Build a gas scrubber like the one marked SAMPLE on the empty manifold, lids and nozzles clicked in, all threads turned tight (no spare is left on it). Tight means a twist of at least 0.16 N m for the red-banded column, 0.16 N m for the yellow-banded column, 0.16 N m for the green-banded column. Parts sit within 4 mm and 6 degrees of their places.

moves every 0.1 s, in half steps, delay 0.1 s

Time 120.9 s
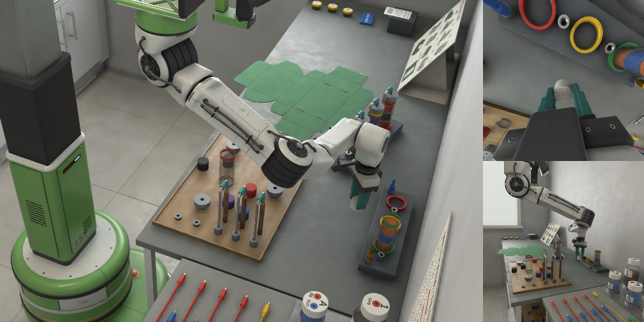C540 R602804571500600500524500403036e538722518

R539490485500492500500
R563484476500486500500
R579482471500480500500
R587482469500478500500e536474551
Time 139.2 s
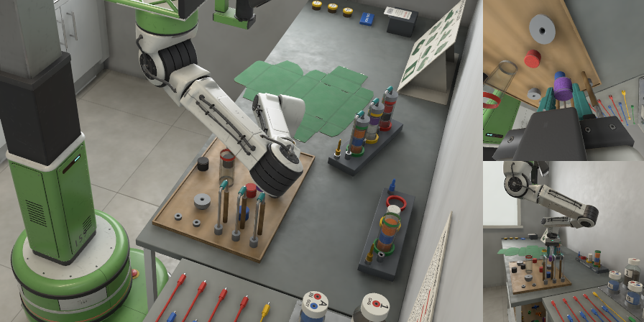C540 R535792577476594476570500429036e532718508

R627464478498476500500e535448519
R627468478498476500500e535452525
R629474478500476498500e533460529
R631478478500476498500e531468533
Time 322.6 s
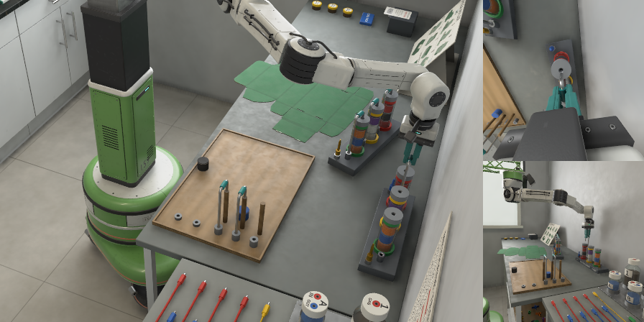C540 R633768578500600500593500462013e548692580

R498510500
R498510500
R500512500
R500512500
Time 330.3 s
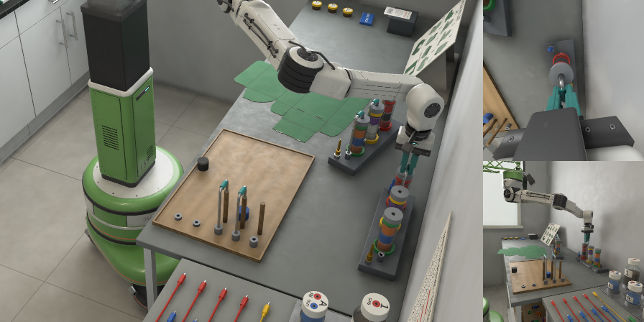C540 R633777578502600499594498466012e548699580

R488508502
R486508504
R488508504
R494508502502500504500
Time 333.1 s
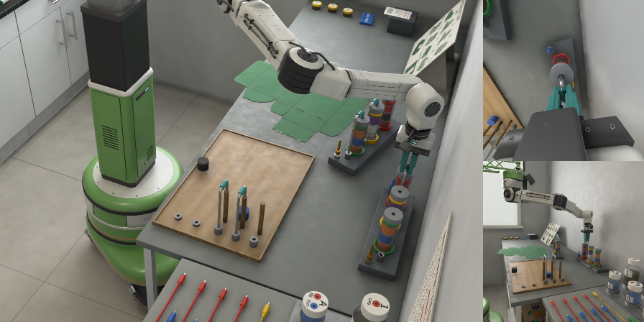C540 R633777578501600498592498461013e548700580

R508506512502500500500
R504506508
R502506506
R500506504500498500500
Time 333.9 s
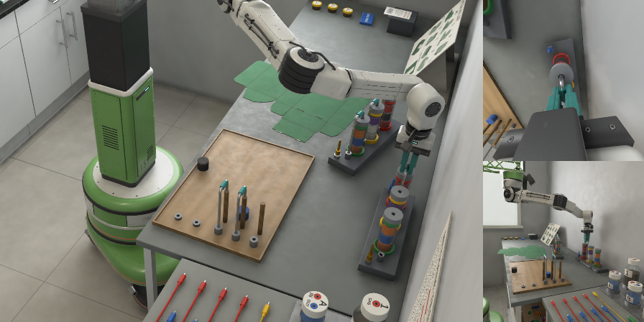C540 R633777578501600498593499462013e549700581

R498504498500500500500
R498506498500502500500
hold
R492506496
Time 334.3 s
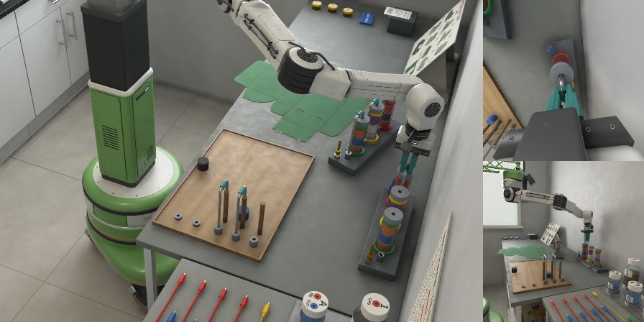C540 R633777578501600499592499462012e548700580

R488506496
R492506498
R492506498
hold
R490506498
hold
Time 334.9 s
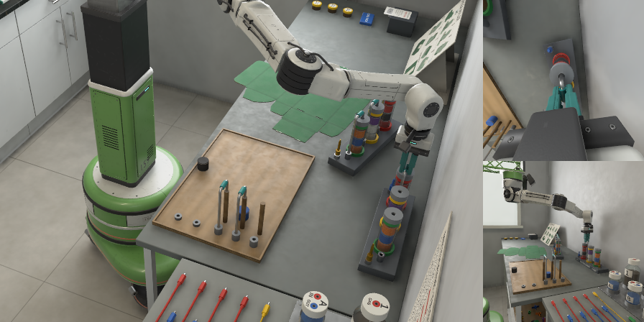C540 R633777578502600498592498461012e547700580

R492508500
R494508500500500504500
R498506500500504504500
R500506500500506502500
R502508500500506502500
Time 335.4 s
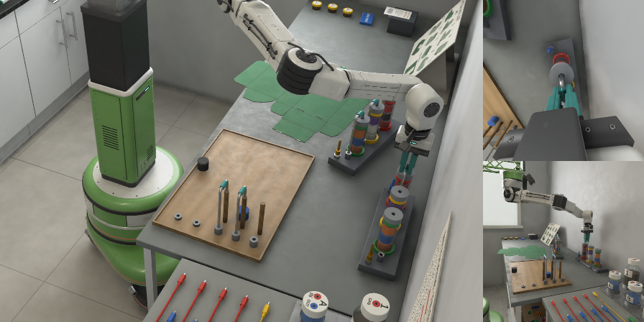C540 R633777578501600499591498459013e548700580

R502506500
hold
R500506500500500500500
R502506500
R504504500
hold
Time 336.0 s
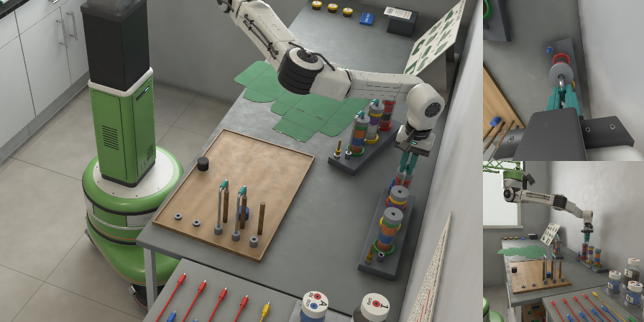C540 R633777578500600498591499458013e548700580

R506506498
R508504498
hold
R510504496
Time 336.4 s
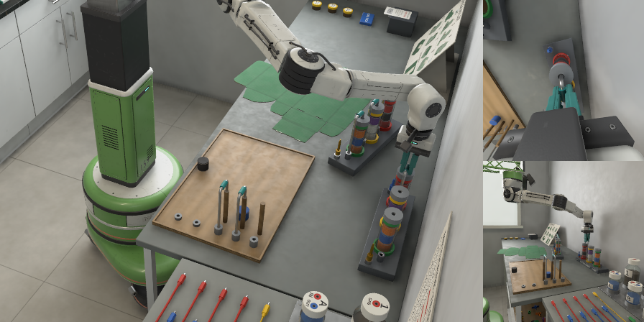C540 R633777578500600499591500459013e549700581

hold
R506504496498498498500
R502504498498494498500
R500504500498492498500
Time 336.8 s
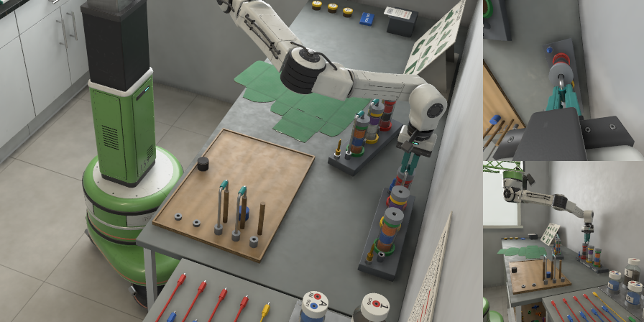C540 R633777578499600499592500460012e550700581

R498504500498492498500
R496504500498492498500
R494504500500494498500
hold
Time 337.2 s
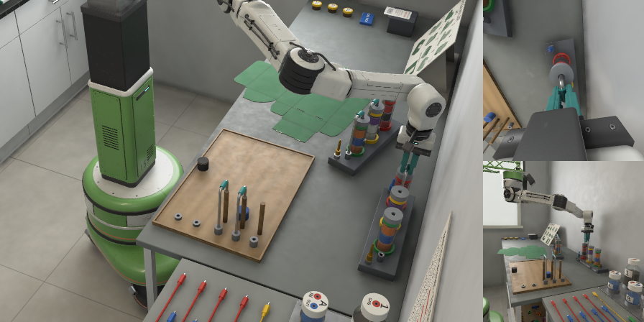C540 R633777578500600498594499465013e549700581

hold
R498506502500502500500
R498506500
R496506498
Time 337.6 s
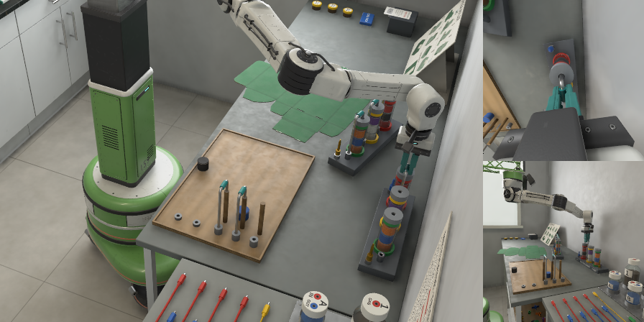C540 R633777578501600498594498465012e548700580

R498506496
hold
R498506494
R498506494
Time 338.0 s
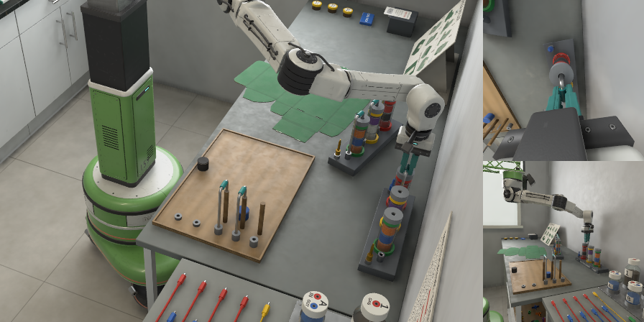C540 R633777578501600499594499465012e548701580

R498506492
R496506490
hold
R494506488
R493504484
hold
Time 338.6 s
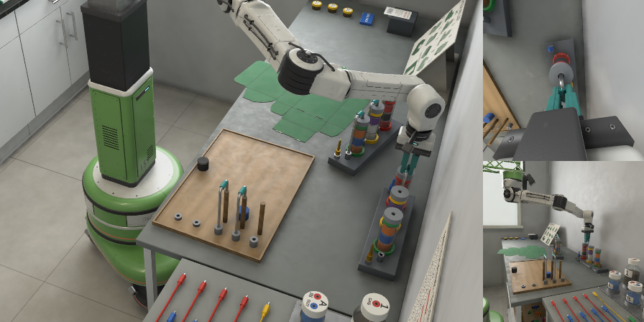C540 R633777578501600499594499465012e548701581

R492506488
R494506492498502502500
R496506494498504502500
R496506498
R498506500
R498506502
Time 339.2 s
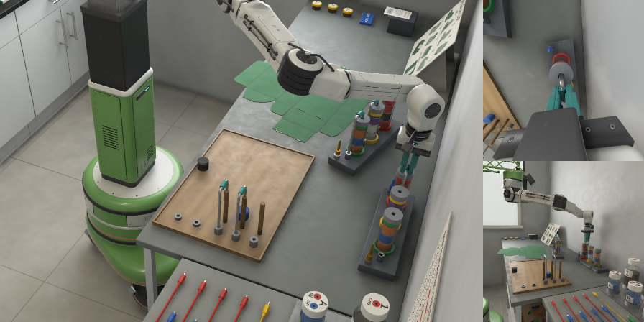C540 R633777578501600499593499464012e548701580

R500506502
R500506504
hold
hold
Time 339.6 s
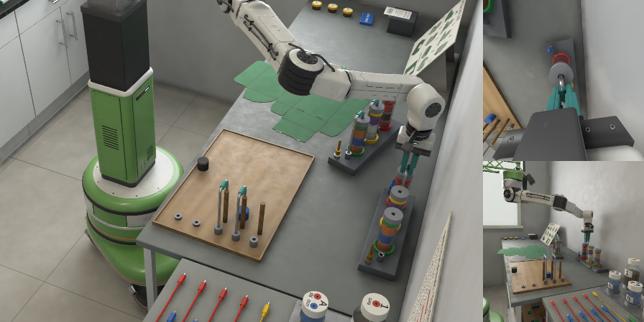C540 R633778578501600498593499464012e549701581

hold
R498506502
R496506502
R494506502
hold
R494508502
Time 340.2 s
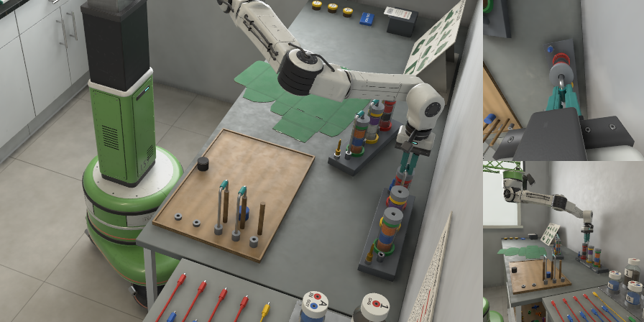C540 R633778578501600498593498464012e548701580

R492508502
R492506504
R490508504
R488508504
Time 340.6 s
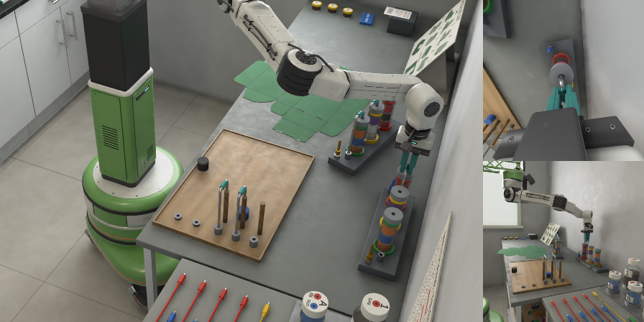C540 R633778578502600498593498463013e548701580

R486508506
R488508506
R492508506502500504500
R498508504502504504500
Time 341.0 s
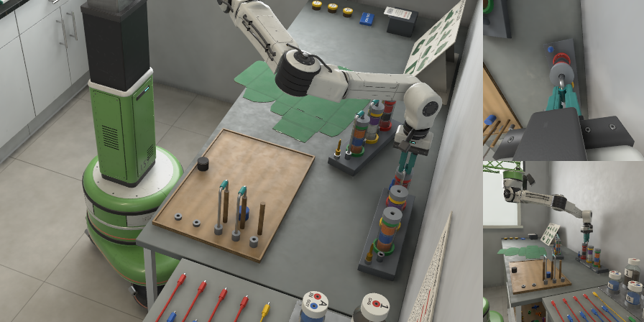C540 R632777578502600498593497463013e547701580

R500508502502506504500
R500508502502506502500
R498508502500508502500
R496508502
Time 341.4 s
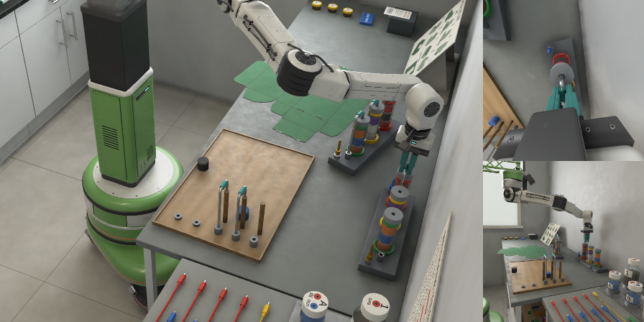C540 R633778578501600498591498459013e548701580

hold
R496508502502502500500
hold
hold
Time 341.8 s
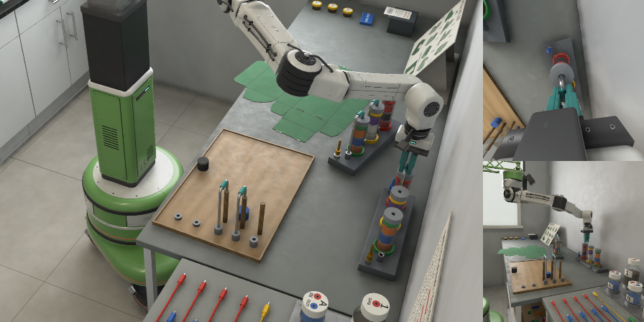C540 R632778578501600498590498457013e547701580

R500500500500500500520
hold
hold
hold
hold
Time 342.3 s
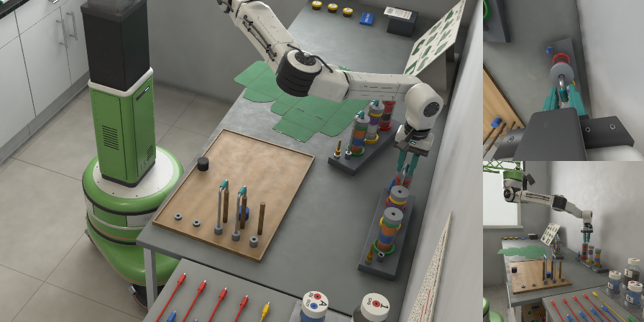C540 R632778578501600498590498457028e547702580

hold
R500498500
R498484502502500502500
R496466502
R470454495
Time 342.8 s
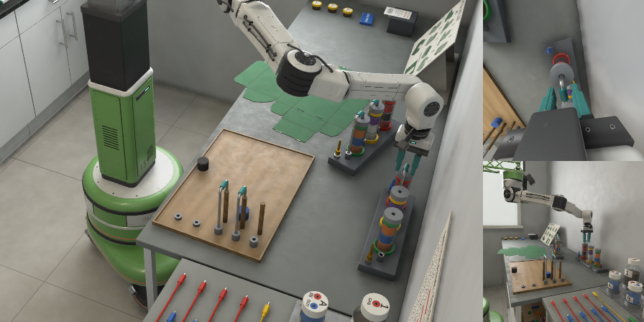C540 R632777579501600498590499457033e547701580

R436450486
R403460479e403470463
R385476476e387478466
R375488474502498500500e379486474
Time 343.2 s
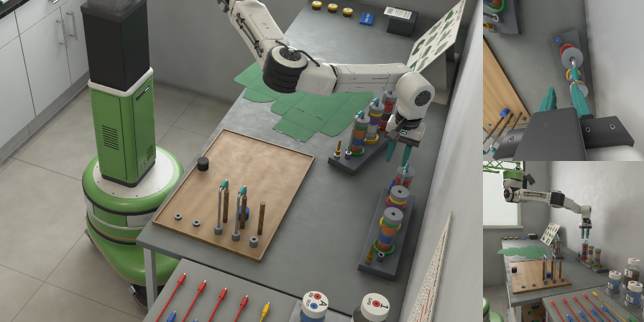C540 R620767576501600498590499457033e535696575

R375494474e379486482
R375498474502498502500
R373498474
R373496474502498502500
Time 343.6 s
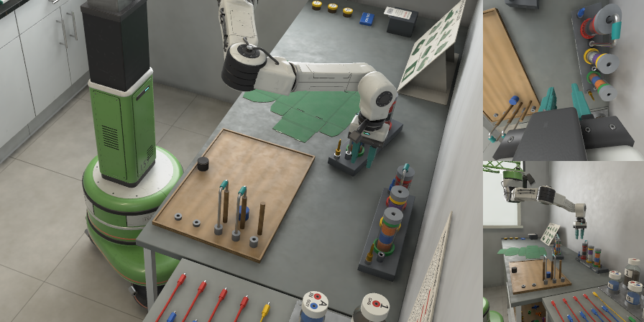C540 R594766571501600499591499458033e509693571

R375498476e383486516
R377498474
R375496474500498502500
R375496474
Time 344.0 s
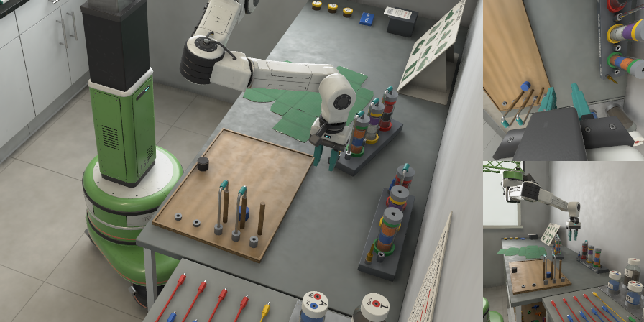C540 R568765565500600500591500458033e483690574

R375498474502498500500
R375500474e400484551
R377502474e408484555
R383510476500498502500e424488554
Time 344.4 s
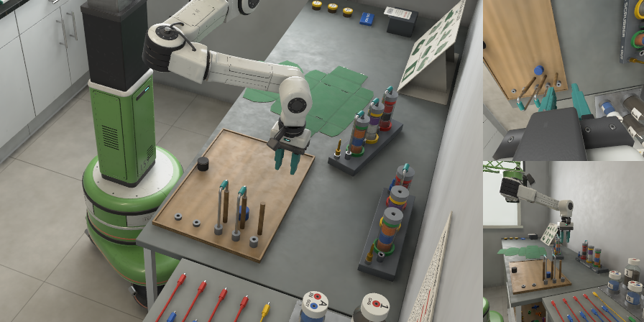C540 R541765559500600500592500460033e460688584

R391522478
R418532483
R448538488
R478536495
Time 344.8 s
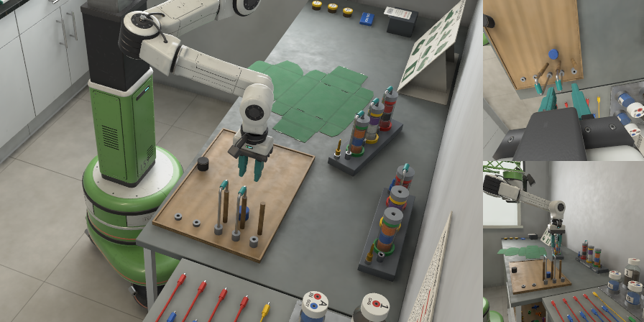C540 R519769555500600500592500460033e446688594

R492522498
R500510500
R502506500
R500504502
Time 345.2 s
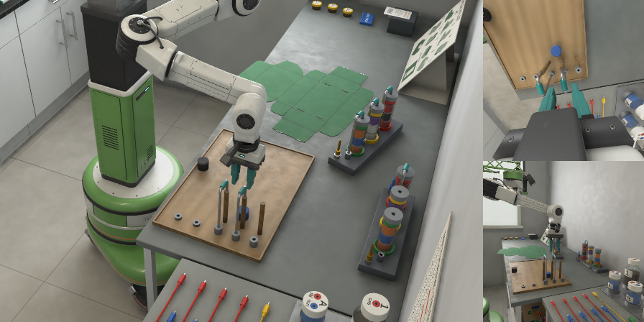C540 R516774554499600500592501461033e445691595

hold
R500500500
hold
hold
R500514500
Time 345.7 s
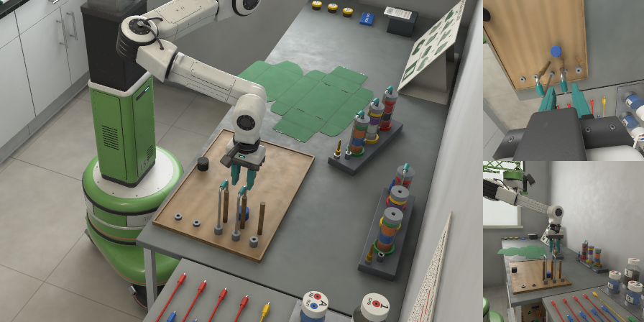C540 R516775554499600500592501460033e445692595

R498530500
R498538500
R498536500
R500524500
